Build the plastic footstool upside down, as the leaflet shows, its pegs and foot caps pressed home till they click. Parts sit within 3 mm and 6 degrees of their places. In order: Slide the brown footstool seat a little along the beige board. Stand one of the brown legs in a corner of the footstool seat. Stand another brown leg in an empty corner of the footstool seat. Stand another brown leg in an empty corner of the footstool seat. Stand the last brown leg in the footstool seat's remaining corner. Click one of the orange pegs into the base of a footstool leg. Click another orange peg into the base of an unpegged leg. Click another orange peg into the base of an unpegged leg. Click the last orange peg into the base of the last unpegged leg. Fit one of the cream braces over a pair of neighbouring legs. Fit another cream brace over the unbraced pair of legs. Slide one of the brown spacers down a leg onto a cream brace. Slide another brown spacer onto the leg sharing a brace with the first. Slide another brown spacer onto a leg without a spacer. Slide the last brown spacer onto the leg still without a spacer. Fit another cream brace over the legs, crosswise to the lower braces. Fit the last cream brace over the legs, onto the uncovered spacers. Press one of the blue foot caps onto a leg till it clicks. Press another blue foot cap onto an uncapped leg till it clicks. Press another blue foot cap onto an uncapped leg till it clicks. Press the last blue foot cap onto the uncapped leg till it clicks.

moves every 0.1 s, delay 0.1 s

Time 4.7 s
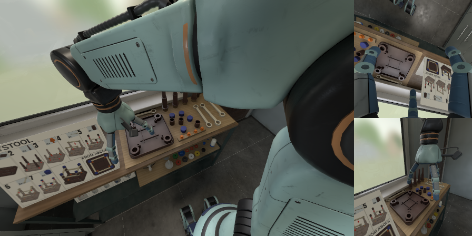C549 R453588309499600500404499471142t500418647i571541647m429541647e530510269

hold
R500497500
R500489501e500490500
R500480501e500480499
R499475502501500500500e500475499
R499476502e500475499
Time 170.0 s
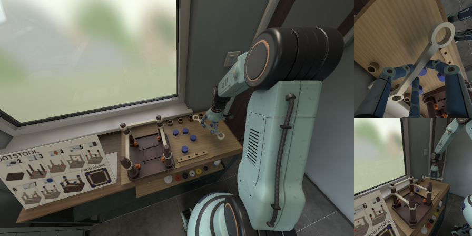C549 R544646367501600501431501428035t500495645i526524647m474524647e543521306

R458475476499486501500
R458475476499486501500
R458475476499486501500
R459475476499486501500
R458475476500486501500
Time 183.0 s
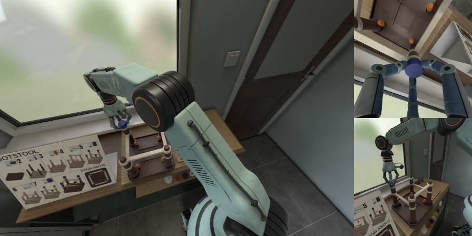C549 R423623354501600498404500472033t500478645i522514645m478512646e490542303

R500498500t500523488i470482482m530483481
Rt500508497i489493496m511494496
Rt500499500i501500500m499500500
Rt500497500i502501500m498501500
Rt500496500i504502500m496502500
Rt500493500i505502500m496503500
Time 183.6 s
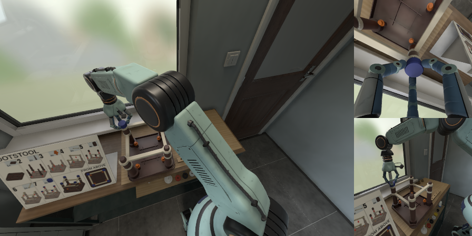C549 R423622354500600498404500472040t500474646i525516646m475513647e490541303

Rt500492501i506502500m496503500
Rt500495501i502500501
Rm499501500
Ri499499500
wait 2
R502489500t500493500i505503500m495504500
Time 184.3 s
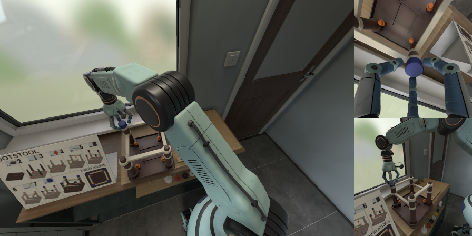C549 R423622354500600498404500472050t500468647i528516646m471516647e490541303

R506478501
R523478505
R540484510t500498500m498501500
R549489513
R550493513
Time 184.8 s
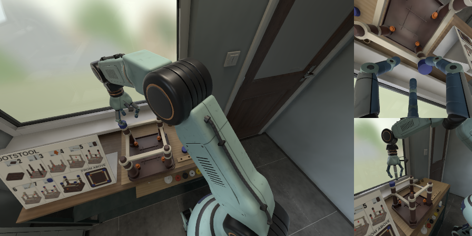C549 R438613358500600499404499472062t500461647i533519647m466520647e500532301

R549498513
R549501513
R548505514
R549510515
R547516515
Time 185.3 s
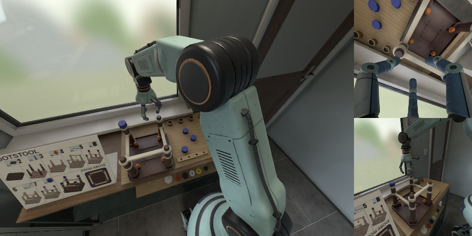C549 R465615366500600499404499472062t500461647i533519647m466519647e514524301

R544520514501501500500
R542525514
R540528514
R538532513
R535534511
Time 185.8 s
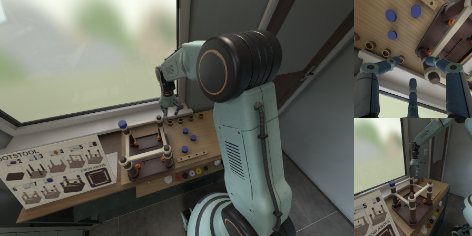C549 R488629374499600499404499473062t500461647i533519647m466519647e522525306

R534537510
R532538510
R529539509
R527542508
R523543507
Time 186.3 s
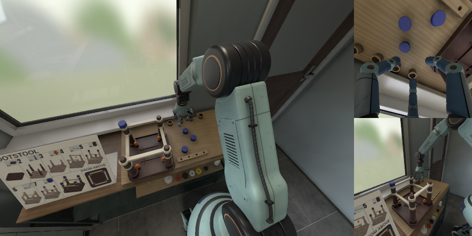C549 R505651379500600499404499473062t500461647i533519647m466519647e526532317

R518542505
R511536503501501500500
R506527501
R502514500
hold
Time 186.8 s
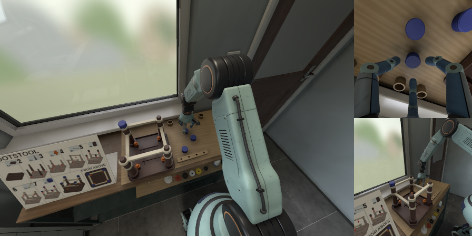C549 R511668381500600500404500474062t500461647i533519647m466519647e526540325

hold
R500507499t500505500i496497500m504497500
R500514499500500499500
R500516500t500505500i496497500m505497500
R500513501t500505500i496498500m505498500
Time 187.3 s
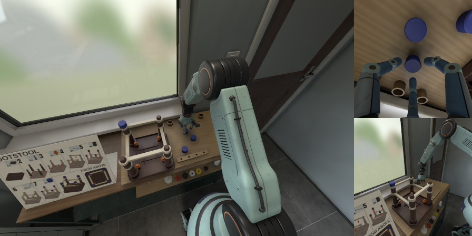C549 R511672381501600500404501474053t500466647i530517647m470517647e526543327

R500508500t500505500i496498500m505498500
R500502500t500505500i496498500m505498500
Rt500505500i496498500m504497500
Rt500505500i496498500m504497500
Rt500505500i496498500m504497500
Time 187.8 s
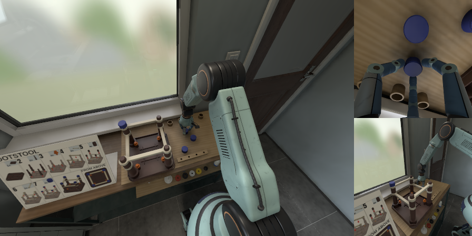C549 R511675381501600500404501474040t500473647i525514647m476514647e525545328

Rt500501500i496498500m501500500
R500498500t500508497i490494496m510494496
R500489500t500521490i475486486m526485485
R499477498500499500500t500532482i464479473m538478472
R495466490500498500500t500533481i463478472m539477470
R489460482500497500500m538477471
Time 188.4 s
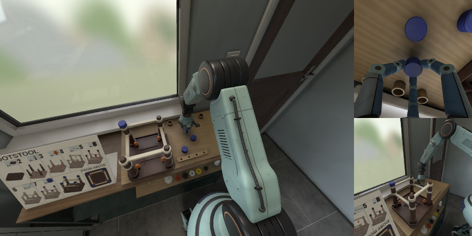C549 R511667380501600500404501473034t500476646i521512645m478513646e526538322

R484459474500497500500t500531482i464479473
R480461468499497500500
R478466466499497500500
R475467466499497500500
R473470466499498500500
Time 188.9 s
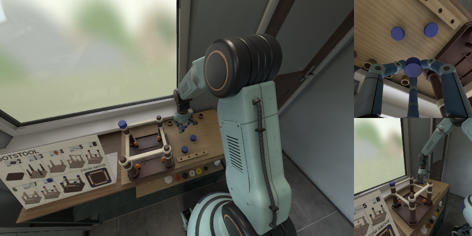C549 R500646364500600501406501467034t500476645i521512645m479513646e525522304

R470471466499498500500
R468472466499497500500
R465473467499497500500
R464476468499497500500
R463478469499497500500
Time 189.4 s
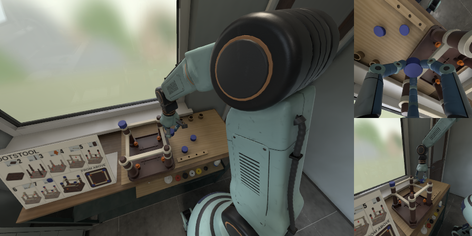C549 R483631345501600501407501463034t500476645i521512645m479513646e523515288

R461479469499497500500m537476471
R460479469499497500500
R460481470499497501500
R459482469499497501500
R459483469499497500500
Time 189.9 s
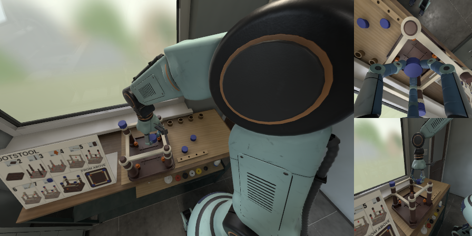C549 R462619328501600500410501457034t500476645i521512645m479513646e519513280

R460485469499497500500
R460487468499497501500
R462488468499497501500
R470493474499497500500
R479499482499497500500
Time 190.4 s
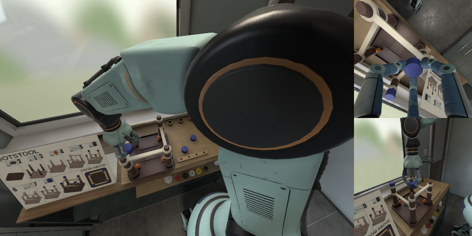C549 R441612310501600500412501452034t500476645i521512645m479513646e512515277

R489501491i464480474m536475471
R497500497
R500500500
hold
hold
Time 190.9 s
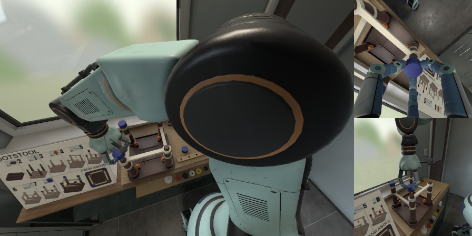C549 R437612307501600499413501450034t500476646i521513645m478513646e510515276

hold
R500509499501500501500
R500517499
R500518499
R500514499501500501500
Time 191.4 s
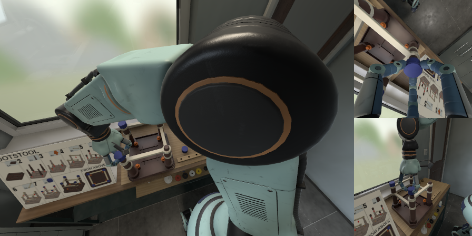C549 R436617306501600500413500450034t500476646i521513645m478513646e508516277

R500512500
R501511500
R501512500
R500512500
R500511500
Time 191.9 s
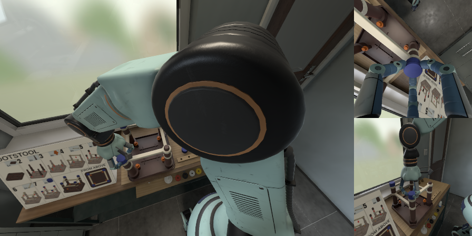C549 R436623306499600501413500450033t500476645i520513645m478512646e507517278

R500514500i466479475m537477471
R500514500i465479474m538479472
hold
hold
R500504500
R500498500
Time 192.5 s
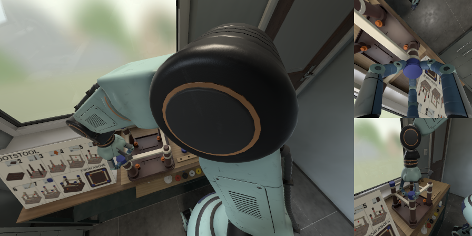C549 R436624306499600501413499450033t500476645i519513644m477512645e506517278

R500497500
hold
hold
Rt500517493i480488490m521488490
Rt500500499i499500500m501500500
Rt500498500i501501500m498501500
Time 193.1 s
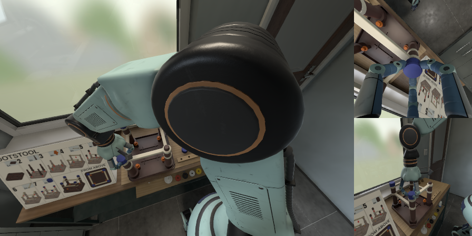C549 R437623306499600501413500450034t500475646i520512645m477512646e507517277

Rt500496500i503502500m497502500
Ri503502500m498502500
hold
Rt500498500
Rt500497500i502501500m498501500
Ri503501501
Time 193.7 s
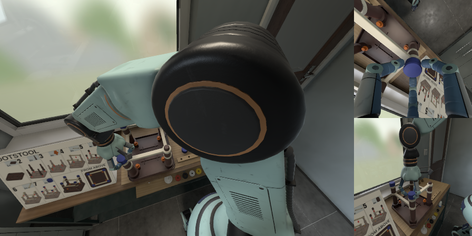C549 R437623306500600501413500450043t500470646i525515645m474515646e507517277

Ri503501501
Rt500499500i503501501
Rm499501501
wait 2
R501489501t500493500i506503500m495503500
R504478504500502499500
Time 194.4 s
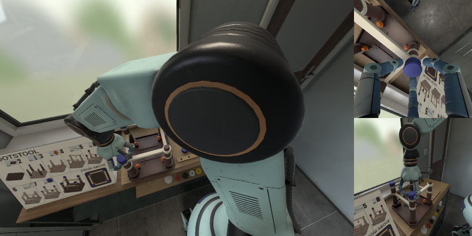C549 R437621306500600501413500450051t500467646i529517646m471517647e508517277

R518481516500506500500
R533491528500509500500
R540499534500509500500
R540504534500507500500
R539509534500506499500
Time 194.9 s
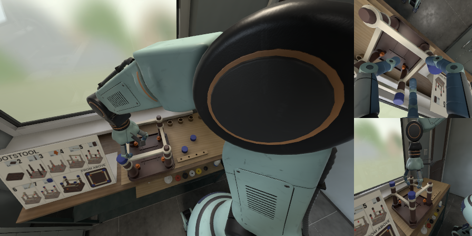C549 R453616320499600500407499462062t500461646i534519646m467519647e518513279

R540512534500506499500
R539515533500507499500
R539517532500507499500
R539521530501506500500
R539523528501506500500
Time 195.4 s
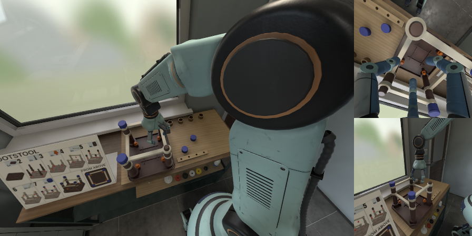C549 R475625339499600500403499474062t500461646i534519646m467519647e523514285

R539525526501506499500
R539526526501506499500
R539527524500506499500
R539528523500506500500
R538529521501505500500
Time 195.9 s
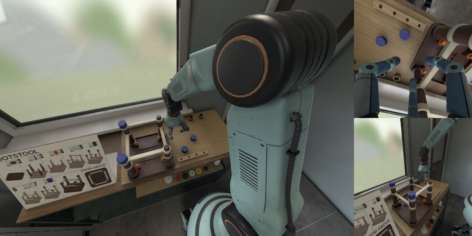C549 R496640353499600499401499485062t500461646i534519646m467519647e526518296

R539530520501505499500
R539531519501505499500
R538532519500505500500
R536534517500506500500
R532534515501506499500
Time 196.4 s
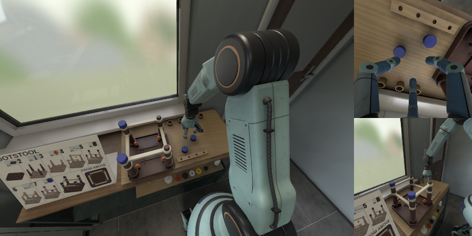C549 R517657363499600499400499495062t500461646i534519646m467519647e531526311

R522530510501505499500
R511524505501503499500
R504514502
hold
R500500500
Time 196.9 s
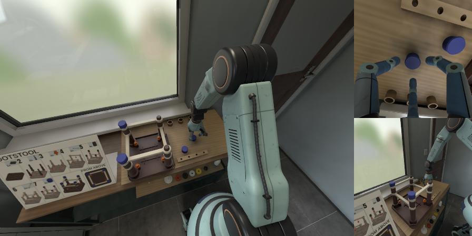C549 R524668367500600500400500500062t500461646i534519646m467519647e532533319

hold
R500501500t500504500i496498500m505497500
R500507500500501501500
R501513500
R501515500t500504500i496498500m505497500
R500514500t500504500i496498500m505497500
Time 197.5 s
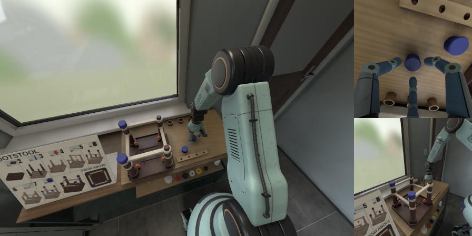C549 R524672367500600500400500501053t500465646i530517646m471517647e532536322

R500508500
Rt500504501i496498501m505497500
R500500500t500504501m505497500
Rt500504500i496498500
Rt500506500i495497500m505497500
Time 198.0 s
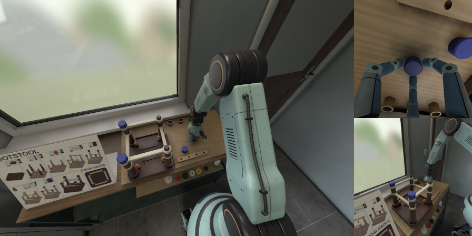C549 R524675367500600500400500501041t500471647i526515647m478513647e532537323

Rt500501499i498499499m501499499
R500498500t500513495i483490493m516491492
R500489500t500525488i469482481m530483480
R499478500t500534481i460477470m539478469
R492468500t500532482
R484461501
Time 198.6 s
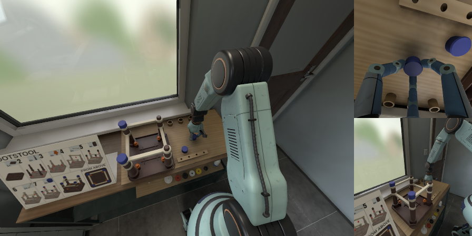C549 R523668367500600500400500501034t500475646i523513646m480511646e532532318

R476459501
R471461501t500530483
R469461501
R468460501499500500500
R469460501
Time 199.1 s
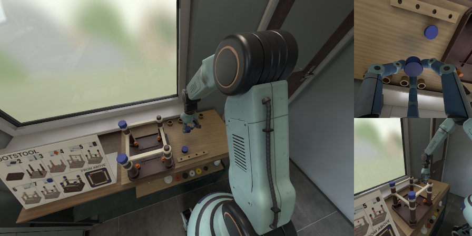C549 R509645367500600500400500501034t500475645i523513646m481511646e528523305

R469459501
R470460501
R469462502
R465463502
R462466502
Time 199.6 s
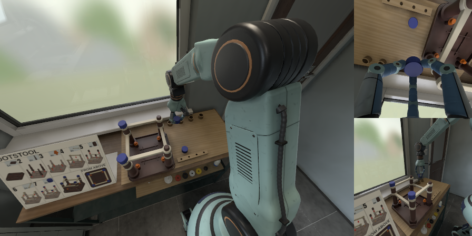C549 R491623367500600500400500501034t500475645i523513646m481511646e525519298

R460473502
R459478502
R466488501
R476498501
R487501501
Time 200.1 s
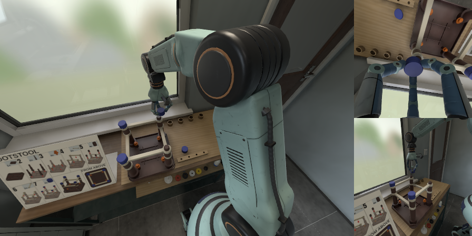C549 R471612368500600500400500501034t500475645i523513646m481512646e517522300

hold
hold
hold
R501509502499500501500t500530484i461479470
R502517503498500501500
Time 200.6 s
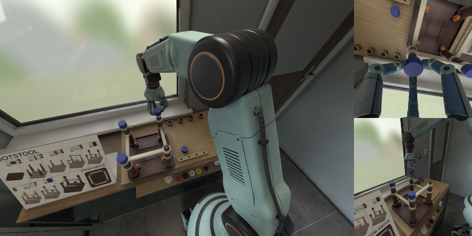C549 R469612368499600499400499501034t500475645i523513646m481512646e517523301

R502518503
R501514501
R500513500
R500511500
R500512500
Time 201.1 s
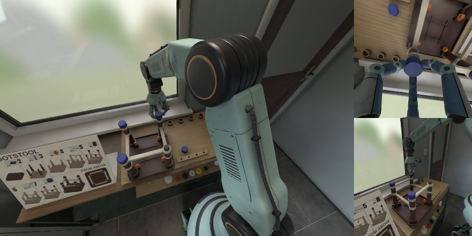C549 R470621369499600498400499501033t500475645i522514646m480511646e515525304

R500512500
R500512500
R500514500
R500512501i463479472m538481471
R500511500499500500500t500529483i464478473m537480472
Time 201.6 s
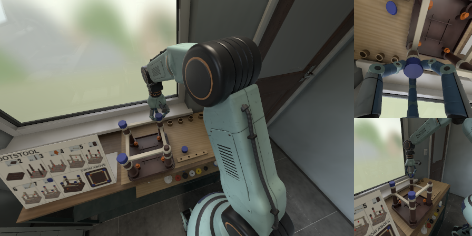C549 R469624369498600498400498501032t500476645i521513645m480510645e515526305

hold
hold
R500504501
R500498501
R500498501
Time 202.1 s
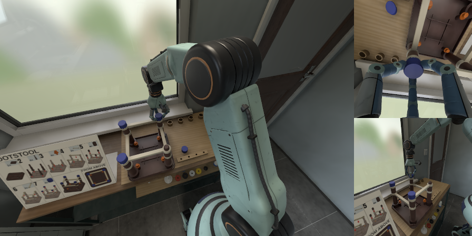C549 R470624369498600498400498501032t500476644i522513645m480510645e515526304

R500498500
hold
hold
Rt500523489i470482482m530484481
Rt500508497i489493496m511494496
Rt500499500i501500500m499500500
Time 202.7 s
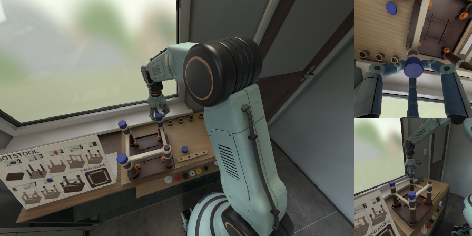C549 R470624369498600498400498501032t500476645i522513646m480510645e515526304

Rt500497500i502501500m498501500
Rt500496499i503502499m497502499
hold
Rm498501500
Rt500501500
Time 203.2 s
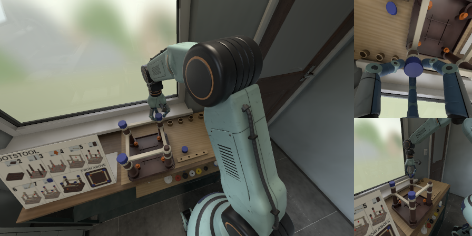C549 R470623369498600497400498501042t500471644i526516645m476512645e515526304

hold
hold
R502489500t500492502i506503501m491506501
R506479500t500491502i507504501
R522485498501502500500t500491502m492506501
R539499495501503499500
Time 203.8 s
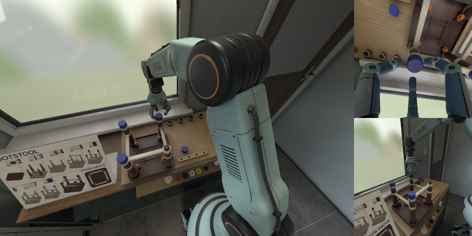C549 R474618369498600498400498502057t500464646i532519646m468518646e518523301

R544515490m498502500
R539528485500502500500t500499500i501500500
R531536481500502499500t500499500
R525540478500502499500
R520541477500502499500
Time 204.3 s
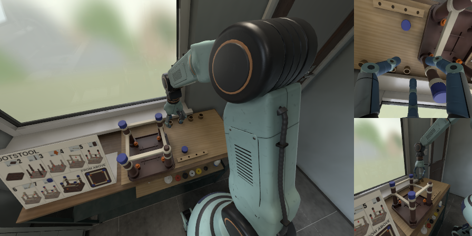C549 R493633360499600499400499506061t500461647i533519646m467519646e525519298

R519542476
R519542476501501500500
R520542476501502500500
R521542479
R519540483500502499500
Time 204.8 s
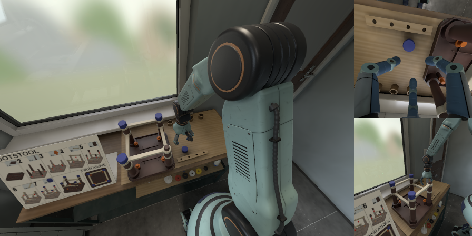C549 R504657348499600500400499509062t500461647i533519646m466520646e525522304

R513533489
R507524495
R503514497
hold
hold
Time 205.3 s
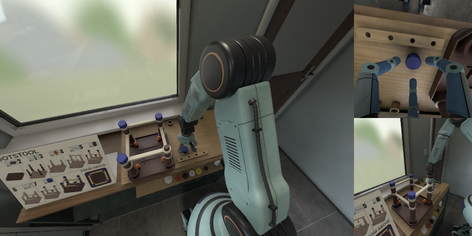C549 R508668345500600500401500510062t500461647i533519646m466520646e523527310

hold
R500506501t500505500i496498500m504498500
R499513501501501500500
R499516500t500505500m504498500
R500514500t500505500i496498500m504498500
